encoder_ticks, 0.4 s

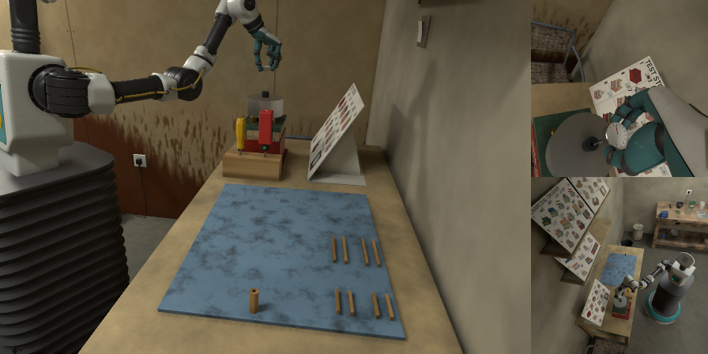R joints 90 3 60 -8 -106 7, 677 -291 337, 0 -1 -100, 96 -27 0, 29, tips 15 24 124, 24 69 126, 5 68 125, -11 43 56, -22 42 50. Torso joints 248. Base. Camera -375 -1127 505, 72 57 -40, 63 -78 3
3075,2087,2728,1958,838,2129,29,15,24,124,24,69,126,5,68,125,-11,43,56,-22,42,50,248,0,0,2048

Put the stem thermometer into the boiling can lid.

3049,2089,2758,1961,838,2131,14,16,35,122,23,62,125,5,64,124,-11,43,55,-21,42,51,248,0,0,2048
